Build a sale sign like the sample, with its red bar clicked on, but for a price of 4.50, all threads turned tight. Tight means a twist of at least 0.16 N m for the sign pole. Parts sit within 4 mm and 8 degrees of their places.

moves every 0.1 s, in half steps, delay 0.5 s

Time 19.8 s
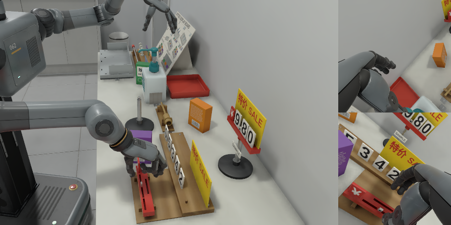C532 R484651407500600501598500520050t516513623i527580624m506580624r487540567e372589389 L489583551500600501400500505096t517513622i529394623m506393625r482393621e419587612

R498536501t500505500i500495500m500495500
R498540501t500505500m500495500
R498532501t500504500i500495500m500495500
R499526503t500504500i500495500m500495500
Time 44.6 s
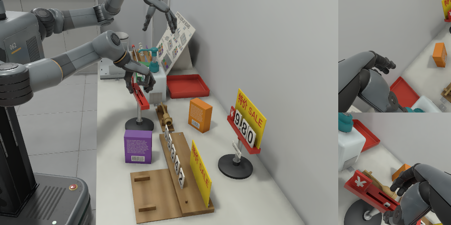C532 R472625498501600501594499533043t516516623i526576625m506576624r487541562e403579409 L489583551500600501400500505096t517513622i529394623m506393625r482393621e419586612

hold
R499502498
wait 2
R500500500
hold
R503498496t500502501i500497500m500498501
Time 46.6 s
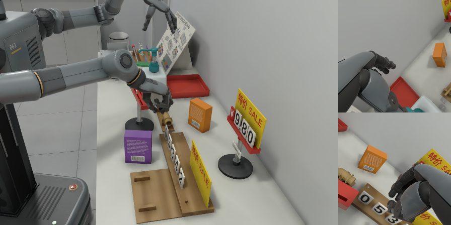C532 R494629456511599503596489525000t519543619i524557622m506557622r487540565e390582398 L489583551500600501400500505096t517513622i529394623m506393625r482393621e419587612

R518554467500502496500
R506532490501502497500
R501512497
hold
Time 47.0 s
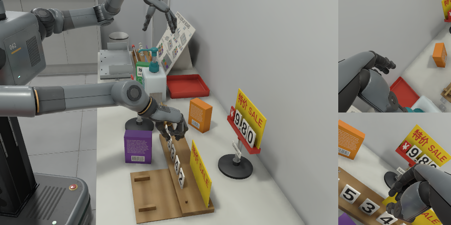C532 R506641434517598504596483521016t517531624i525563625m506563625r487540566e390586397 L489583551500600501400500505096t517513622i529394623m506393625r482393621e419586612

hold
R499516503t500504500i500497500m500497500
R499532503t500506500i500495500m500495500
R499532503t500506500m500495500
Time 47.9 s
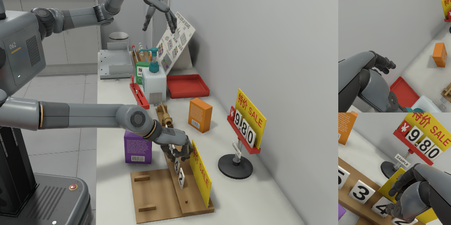C532 R508653430519598504596481519011t517534624i525561625m506560625r487540567e391593399 L489583551500600501400500505096t517513622i529394623m506393625r482393621e419586612

R498496501t501512496i500496498m500495497r500500498
R498482501t502520492i499493496m500492495r500500497
R500464500t503521492i499491497m500491496
R497448499m500491495r500500497
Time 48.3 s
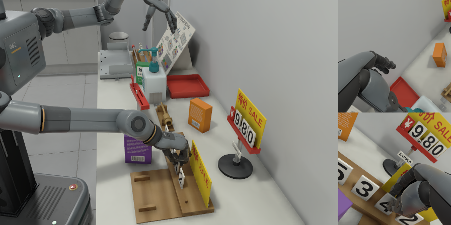C532 R509655430519598504596481519002t517537624i524556625m506555626r487540567e391594399 L489583551500600501400500505096t517513622i529394623m506393625r482393621e419586612

R495434503i499491496r500500497
R488410520500498500500
R479392540r500500497e486448492
R467390560498496501500
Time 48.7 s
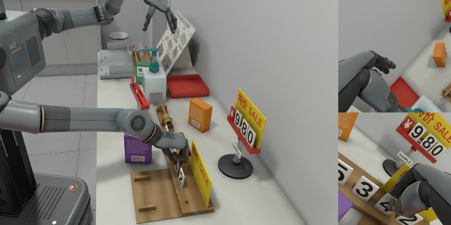C532 R508652430519598504596481519000t516539623i524555624m506554625r487540564e391592398 L489583551500600501400500505096t517513622i529394623m506393625r482393621e419586612

R459396574499494503500
R455404583499494503500i499491497m500492496r500501498
R453412588499496503500
R451420592501496502500
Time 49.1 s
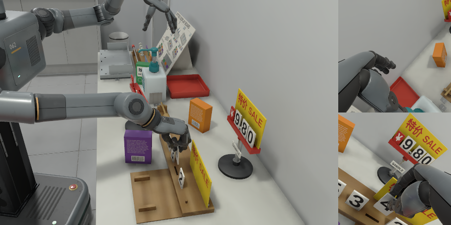C532 R507636433519598504596481520000t517539623i524555624m506554624r487540561e388583396 L489583551500600501400500505096t517513622i529394623m506393625r482393621e419586612

R446426597501494502500r500501498e509466511
R444434600499494503500
R442442606499494503500
R441456611501494502500
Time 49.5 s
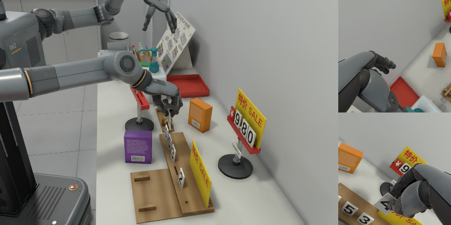C532 R496611452518598504595482524000t517539623i524555624m506554624r487541558e387575396 L489583551500600501400500505096t517513622i529394623m506393625r482393621e419587612

R439468612501494502500
R439498612499494503500e537486534
R442528606498494501500e538494536
R456570582
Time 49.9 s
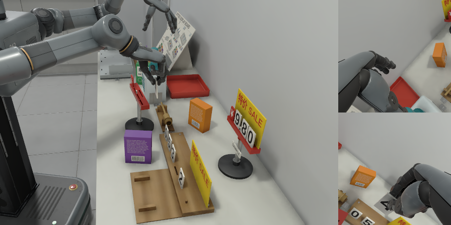C532 R486598470517599504595483527000t517539623i524555624m506554624r487542557e390569400 L489583551500600501400500505096t517513622i529394623m506393625r482393621e419586612

R472598552501496502500
R486592524
R495568507
R498536501
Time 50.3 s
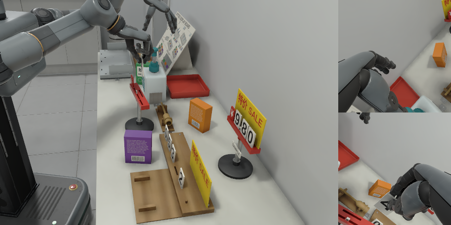C532 R472594495515599504594484531000t517539623i524555624m506554624r487542556e398566407 L489583551500600501400500505096t517513622i529394623m506393625r482393621e419586612

hold
hold
hold
hold
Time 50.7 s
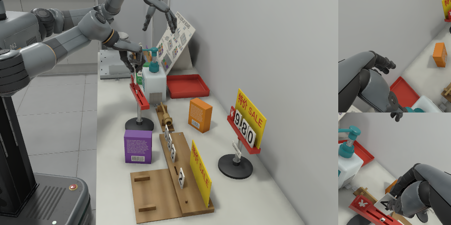C532 R467612505515599505593485533000t517539623i524555624m506554624r487542556e403575409 L489583551500600501400500505096t517513622i529394623m506393625r482393621e419586612

hold
hold
R500498500
hold
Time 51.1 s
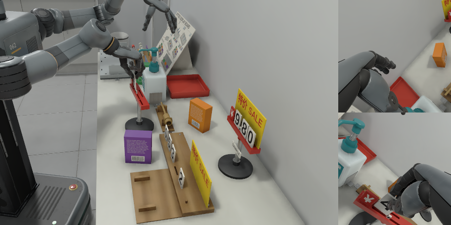C532 R467615505515599505593485533000t517539623i524555624m506554624r487542556e403576409 L489583551500600501400500505096t517513622i529394623m506393625r482393621e419587612

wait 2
R502502499500496500500
R503506496501488502500
R503510496502486503500
R501510497502492503500
R499512498
R500512500
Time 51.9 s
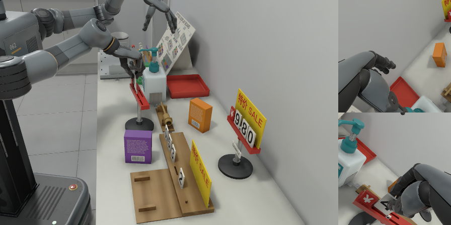C532 R467615505515599505593485534000t517539623i524555624m506554624r487542556e402576409 L489583551500600501400500505096t517513622i529394623m506393625r482393621e419587612

R500512500
R500512500
R500512500i499490496m500493497r500501500
R500510500
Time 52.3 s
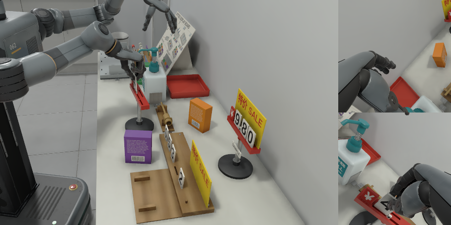C532 R467617504512599507590486540000t517539623i524555624m506554624r487542556e401577407 L489583551500600501400500505096t517513622i529394623m506393625r482393621e419587612

hold
hold
R500500500
hold
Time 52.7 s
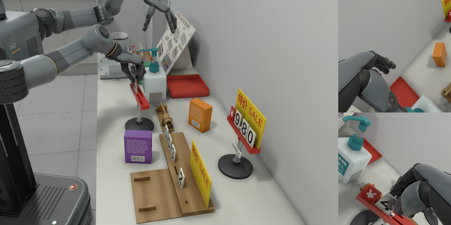C532 R467620504512599507590486540000t517539623i524555624m506554624r486542556e402579407 L489583551500600501400500505096t517513622i529394623m506393625r482393621e419587612

hold
hold
hold
hold
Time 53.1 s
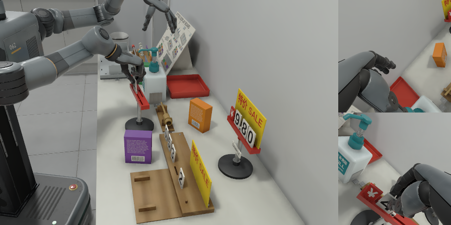C532 R467620504512599507590486540000t517540623i524555624m506554624r486543556e402579407 L489583551500600501400500505096t517513622i529394623m506393625r482393621e419587612

Rt501511496i500494498m500496498
R500502500t500501500i500499500m500499500
R499504498t500499500i500501500m500501500
R499502498t500499500i500502500m500502500
R500486500t500498500i500502500m500502500
R503466496t500498500i500503500m500503500
R516448480498502501500t500492500i501507500m500508500r500499503
R534448458497504504500t500493500i501506500r500499505
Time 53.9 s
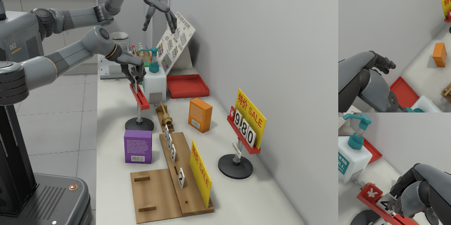C532 R467620504512599507590486540000t517538624i524556625m506554625r486543556e401579407 L489583551500600501400500505096t517513622i529394623m506393625r482393621e419586612

R554482433497508506500r500499505
R572524412496510509500r500499505
R577552404496512509500r500499505
R575566405496514509500r500499504e497514495
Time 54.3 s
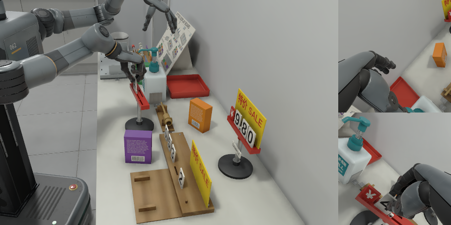C532 R468616503512599507591486540006t517536624i525559625m506557625r486543556e401576407 L489583551500600501400500505096t517513622i529394623m506393625r482393621e419587612

R570572413496514509500r500499503e506518503
R566576417496514509500
R563586421496512509500
R558592428496510509500
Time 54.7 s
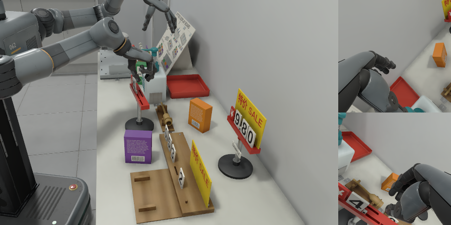C532 R480615488507600504594493535018t517530624i525564625m506564625r487541563e398576405 L489583551500600501400500505096t517513622i529394623m506393625r482393621e419587612

R540582452497508506500
R520566475
R507536492
R500510500
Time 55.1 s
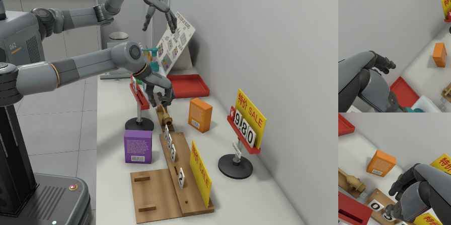C532 R495631468499600500597501525018t517530624i525564625m506564625r487540566e401582406 L489583551500600501400500505096t517513622i529394623m506393625r482393621e419586612

hold
hold
hold
R500500500
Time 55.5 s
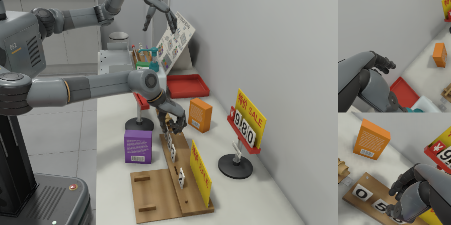C532 R503648459494600499598506521018t517530624i525564625m506564625r487540566e403588409 L489583551500600501400500505096t517513622i529394623m506393625r482393621e419586612

hold
R498500501
hold
hold
R500500500
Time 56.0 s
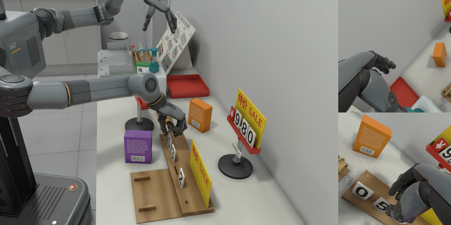C532 R503648459495600499598505521018t517530624i525564625m506564625r487540566e403588409 L489583551500600501400500505096t517513622i529394623m506393625r482393621e419586612

hold
R500510500500502500500t500506500i500495500m500495500
R500526500
R500532500i499495500m500495500e505508504
R500526500t500505500i499494500m500494500
R500516500t500505500i499495500m500495500
Rt500505500i499494500m500494500
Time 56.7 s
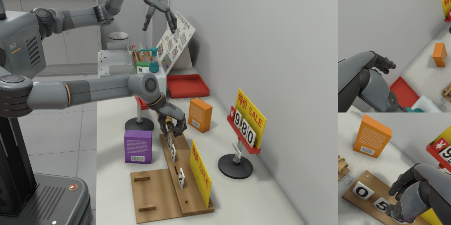C532 R503648459495600499598505520018t517530624i525564625m506564625r487540566e403588409 L489583551500600501400500505096t517513622i529394623m506393625r482393621e419586612

Rt500501499i500497499m500499499
Rt501508497i500496498m500497498r500500499
Rt502516494i499493497m500494496r500500497
R502492499t503521492i499491497m500491496
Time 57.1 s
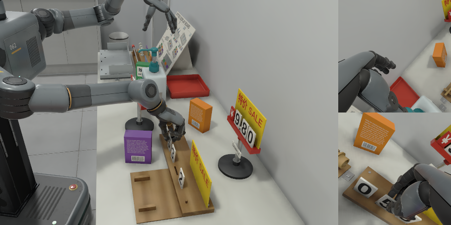C532 R503655459495600499598505520003t517537624i524556625m506556625r487540566e404590409 L489583551500600501400500505096t517513622i529394623m506393625r482393621e419587612

R502474499t503519493r500500497
R500454500i499490496m500491496r500500497
R501442502
R494424510500498500500r500500497
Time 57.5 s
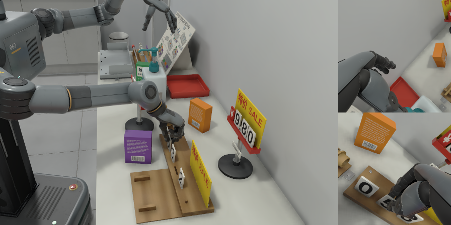C532 R503655459495600499598505520000t516538623i524555625m506555624r487540566e404590409 L489583551500600501400500505096t517513622i529394623m506393625r482393621e419587612

R481400520501494497500e490454490
R463390537501492493500r500500497e481452483
R443398555502490492500e475456480
R431414569502490492500
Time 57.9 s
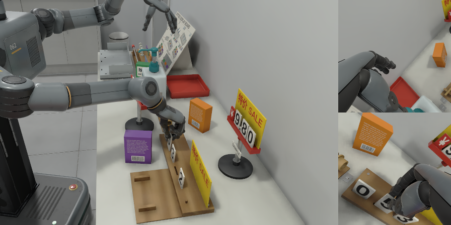C532 R503648459495600499598505520000t516539623i524555625m506554624r487540562e403587409 L489583551500600501400500505096t517513622i529394623m506393625r482393621e419587612

R421430576501490493500r500501499
R416448584501490493500
R412464588503492494500
R426486573503494496500r500501499
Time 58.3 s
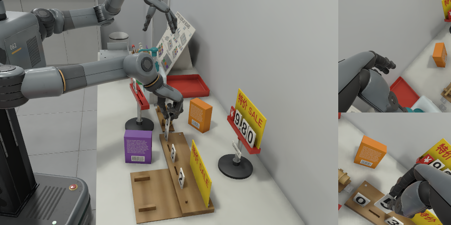C532 R498627465499600499597501524000t516539623i524555625m506554624r487540559e400577406 L489583551500600501400500505096t517513622i529394623m506393625r482393621e419586612

R456514545
R481526520502498499500
R494518506e497498499
Re497492499
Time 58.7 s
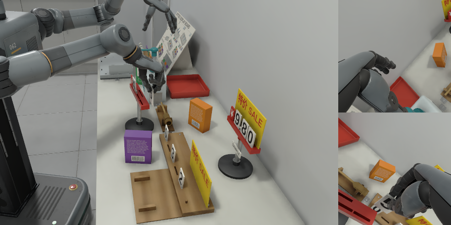C532 R480613482506600500595494531000t516539623i524555625m506554624r487541558e396573404 L489583551500600501400500505096t517513622i529394623m506393625r482393621e419586612

hold
hold
R501500502499498503500
R500502504500496504500
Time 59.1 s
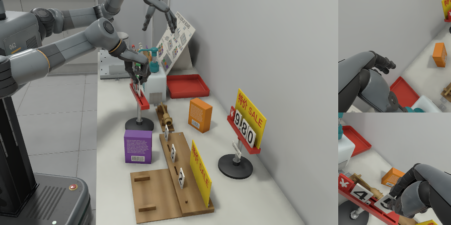C532 R472615491508600502594492533000t516539623i524555625m506554624r487542557e397574404 L489583552500600501400500505096t517513622i529394623m506393625r482393621e419587612

R499504507499496503500
R498504505
R498506501
R499508498
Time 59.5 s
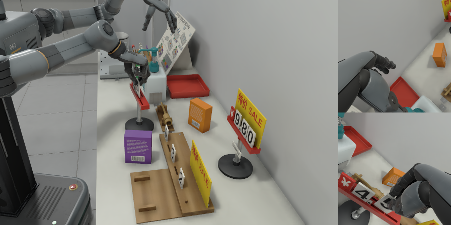C532 R472615491507600502594492533000t516539623i524555625m506554624r487542557e397573404 L489583551500600501400500505096t517513622i529394623m506393625r482393621e419587612

R499510498
R500512500
R500512500
R500512500
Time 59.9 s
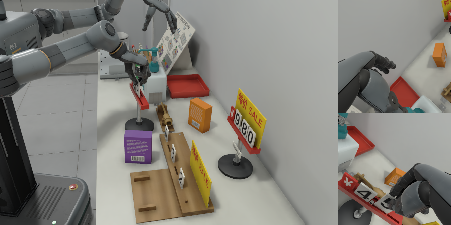C532 R472616492506600501593494535000t516539623i524555625m506554624r487542557e398574405 L489583551500600501400500505096t517513622i529394623m506393625r482393621e419587612

R498512501
hold
R500502500
hold
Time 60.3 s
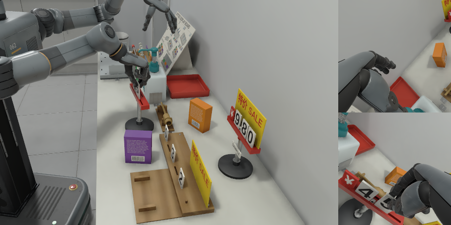C532 R472618492506600501593494535000t516539623i524554625m506554624r487542557e398575404 L489583551500600501400500505096t517513622i529394623m506393625r482393621e419587612

hold
Rt502517493m500493496r500501500
R500502500t501508498i500496499m500497499
R500504500t500499500i500501500m500501500r500499500
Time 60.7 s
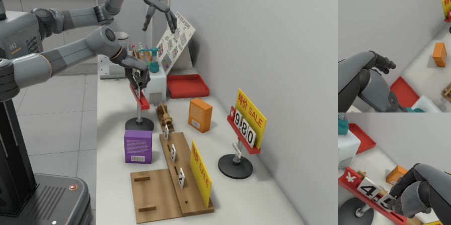C532 R471620492506600501593494535000t516539623i524554625m506554624r487542557e398576404 L489583551500600501400500505096t517513622i529394623m506393625r482393621e419587612

R500502500i500501500r500499500
R498486501t500498500i500502500m500502500
R502464499t500498500i500502500m500502500
R518442487503502501500t500497500i500504500m500504500
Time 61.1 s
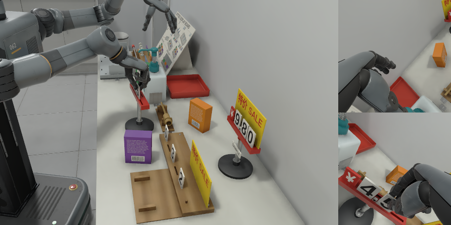C532 R472620492506600501593494535000t516539623i524555625m506555624r486543557e398576404 L489583551500600501400500505096t517513622i529394623m506393625r482393621e419587612

R540438473506504503500t500493500i501507500m500507500r500499504
R569482455512506505500r500498506
R589540441516510505500r500499508
R589584438517512506500e506540499
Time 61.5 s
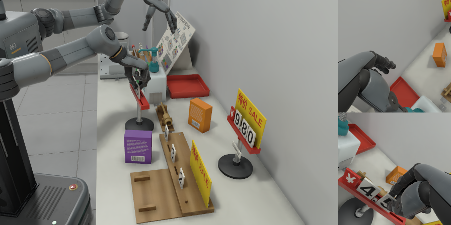C532 R472617492506600501593494536004t516537624i524557625m506557625r487542557e398574404 L489583551500600501400500505096t517513622i529394623m506393625r482393621e419587612

R575602446517512506500r500500504
R557616459518510504500r500500502
R541622470514510501500t501500500
R522608483510508501500
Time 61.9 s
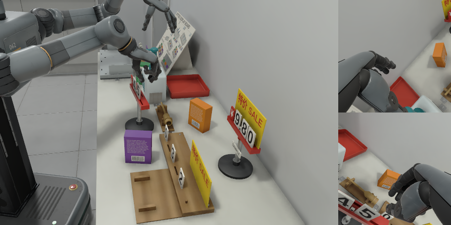C532 R485613483503600509595495530017t516530624i525564625m506563625r487540562e398575405 L489583552500600501400500505096t517513622i529394623m506393625r482393621e419587612

R509582492507504501500
R502544499
R500514500
hold
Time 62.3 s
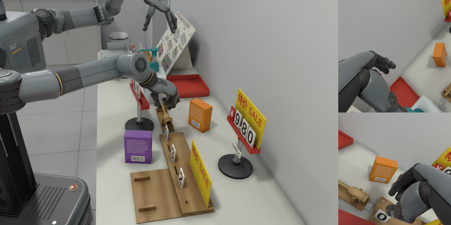C532 R498637475500598522597495522018t516530624i525564625m506564625r487540566e400587406 L489583551500600501400500505096t517513622i529394623m506393625r482393621e419587612

hold
R498518501t500503500i500496500m500497500e501502502
R497534499t500505500i499494500m500495500e501506502
R497534499i499493500m500495500e498512501
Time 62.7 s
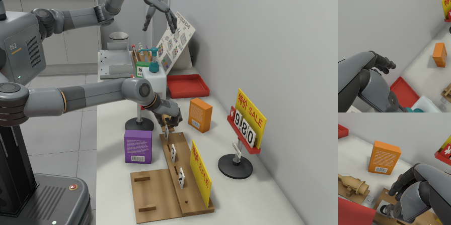C532 R500648474500597525598495520018t517530624i525564625m506564625r487540566e401593406 L489583551500600501400500505096t517513622i529394623m506393625r482393621e419587612

R500524500t500505500i499493500m500495500
R500512500t500505500i499493500m500495500
Ri499494499m500495500
Ri500497499m500494500
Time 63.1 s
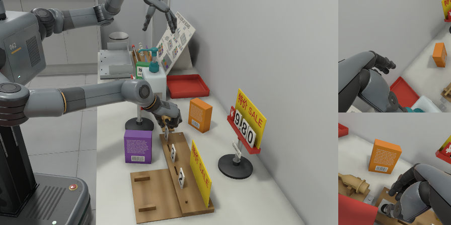C532 R499652474500597525598495520013t517532624i525561625m506561625r487540566e401593407 L489583551500600501400500505096t517513622i529394623m506393625r482393621e419586612

Rt500507498i500494498m500497498
R500496500t501515495i499492497m500495497r500500497
R502482499t502521491i499489495m500494495
R503462501t503520492m500493496r500500497
